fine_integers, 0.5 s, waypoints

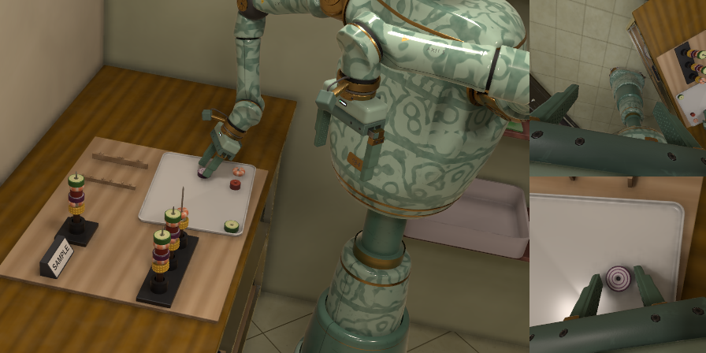R 169 -525 42, 47 -18 -87, -36 -93 -1, 48. L 410 211 560, 0 0 -100, 0 -100 0, 110. Base. Camera 1271 1033 1254, -54 -64 -54, -80 58 12
16890,-52508,4184,29008,-5472,7778,4754,40961,21056,56008,-31413,-1,10,11000,0,0,0

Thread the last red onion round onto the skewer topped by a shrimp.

16878,-52490,3293,29020,-5468,7689,3141,40971,21066,56007,-31414,-2,8,11000,9,-9,-4
